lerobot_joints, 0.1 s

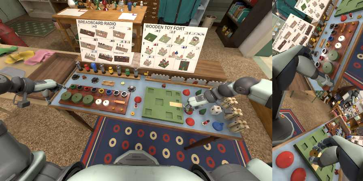R joints 137 66 26 107 41 -40 -135, 393 -301 858, -1 0 -100, 0 100 0, 17, tips 13 24 104, 20 54 106, 5 54 105, -9 36 47. L joints 150 11 -58 116 -62 -18 -54, 402 386 976, 0 0 -100, -86 50 0, 61, tips 12 11 103, 13 -89 104, 5 -36 62, -9 -34 55. Torso joints 670. Base. Camera 125 1 1397, 59 1 -80, 2 -100 0
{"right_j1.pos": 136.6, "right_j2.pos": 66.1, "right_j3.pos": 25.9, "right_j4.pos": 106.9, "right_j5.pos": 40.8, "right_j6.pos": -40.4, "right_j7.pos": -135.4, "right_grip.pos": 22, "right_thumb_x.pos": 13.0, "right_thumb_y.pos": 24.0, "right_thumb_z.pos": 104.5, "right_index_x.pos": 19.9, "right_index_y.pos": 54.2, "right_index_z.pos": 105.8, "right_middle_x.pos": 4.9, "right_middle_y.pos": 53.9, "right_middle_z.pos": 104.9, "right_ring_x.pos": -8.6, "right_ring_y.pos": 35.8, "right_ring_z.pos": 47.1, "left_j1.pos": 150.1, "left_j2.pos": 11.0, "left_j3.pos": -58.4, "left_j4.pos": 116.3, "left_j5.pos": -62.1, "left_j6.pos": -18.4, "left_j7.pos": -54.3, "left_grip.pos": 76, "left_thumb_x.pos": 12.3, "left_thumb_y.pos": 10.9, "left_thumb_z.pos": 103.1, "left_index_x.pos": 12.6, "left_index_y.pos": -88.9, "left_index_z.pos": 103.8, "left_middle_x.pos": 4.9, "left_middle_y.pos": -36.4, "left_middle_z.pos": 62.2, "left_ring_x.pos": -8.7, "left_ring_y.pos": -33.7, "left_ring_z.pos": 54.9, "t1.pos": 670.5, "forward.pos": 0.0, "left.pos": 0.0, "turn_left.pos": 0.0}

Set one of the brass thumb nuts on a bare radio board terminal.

{"right_j1.pos": 136.6, "right_j2.pos": 66.1, "right_j3.pos": 25.9, "right_j4.pos": 106.9, "right_j5.pos": 40.8, "right_j6.pos": -40.4, "right_j7.pos": -135.4, "right_grip.pos": 3, "right_thumb_x.pos": 14.4, "right_thumb_y.pos": 39.0, "right_thumb_z.pos": 100.3, "right_index_x.pos": 18.5, "right_index_y.pos": 45.0, "right_index_z.pos": 103.3, "right_middle_x.pos": 4.6, "right_middle_y.pos": 47.3, "right_middle_z.pos": 102.2, "right_ring_x.pos": -8.6, "right_ring_y.pos": 35.1, "right_ring_z.pos": 47.3, "left_j1.pos": 150.2, "left_j2.pos": 10.9, "left_j3.pos": -58.4, "left_j4.pos": 116.3, "left_j5.pos": -62.0, "left_j6.pos": -18.4, "left_j7.pos": -54.3, "left_grip.pos": 76, "left_thumb_x.pos": 12.4, "left_thumb_y.pos": 10.8, "left_thumb_z.pos": 103.2, "left_index_x.pos": 12.6, "left_index_y.pos": -89.8, "left_index_z.pos": 103.7, "left_middle_x.pos": 4.9, "left_middle_y.pos": -36.4, "left_middle_z.pos": 62.3, "left_ring_x.pos": -8.7, "left_ring_y.pos": -33.7, "left_ring_z.pos": 54.6, "t1.pos": 670.5, "forward.pos": 0.9, "left.pos": 8.9, "turn_left.pos": -0.2}
